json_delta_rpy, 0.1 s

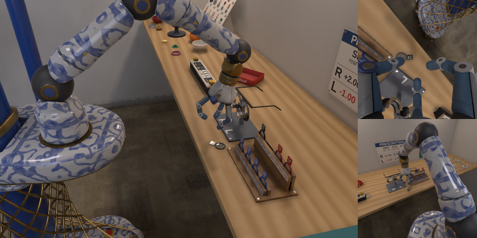R 524 103 101, -28 -3 -96, -53 84 13, 48, tips 0 -38 141, 25 14 133, -25 14 133. Camera 438 -776 680, -3 84 -55, 100 2 -2

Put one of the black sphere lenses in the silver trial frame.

{"arm": {"position": {"x": 1.4, "y": 0.6, "z": -0.5}, "rotation": {"roll": 0.8, "pitch": -0.7, "yaw": 4.1}, "grip": 0.27, "thumb": {"thumb_x": 0.0, "thumb_y": 3.0, "thumb_z": -0.9}, "index": {"index_x": -1.0, "index_y": -0.8, "index_z": -0.2}, "middle": {"middle_x": 1.2, "middle_y": -0.1, "middle_z": 0.1}}}
